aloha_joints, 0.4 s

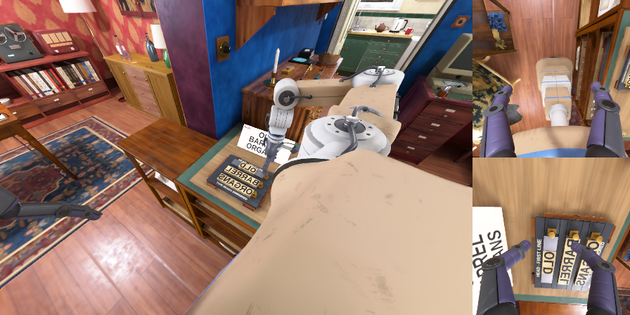R joints 87 104 -96 125 -81 -5 18, 178 -523 113, 1 0 -100, -4 100 0, 67, tips 0 -43 146, 0 41 147. L joints 132 -5 -102 83 -79 43 -91, 345 30 339, 0 0 -100, 0 -100 0, 126, tips 0 75 146, 0 -74 147. Torso joints 539. Base. Head -58 45. Camera 60 -73 611, 37 -60 -71, -85 -53 0
[2.301, -0.096, -1.788, 1.456, -1.371, 0.742, -1.594, 1.00, 0.000, 0.075, 0.146, 0.000, -0.074, 0.147, 1.512, 1.811, -1.673, 2.176, -1.407, -0.095, 0.321, 0.53, 0.000, -0.043, 0.146, 0.000, 0.041, 0.147, 0.539, 0.000, 0.000, 0.000, -1.013, 0.787]

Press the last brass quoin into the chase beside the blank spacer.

[2.299, -0.096, -1.787, 1.456, -1.370, 0.740, -1.593, 1.00, 0.000, 0.075, 0.146, 0.000, -0.074, 0.147, 1.256, 1.838, -1.331, 2.214, -1.450, 0.010, 0.390, 0.59, 0.000, -0.046, 0.146, 0.000, 0.045, 0.146, 0.540, 0.000, 0.000, 0.000, -1.013, 0.787]
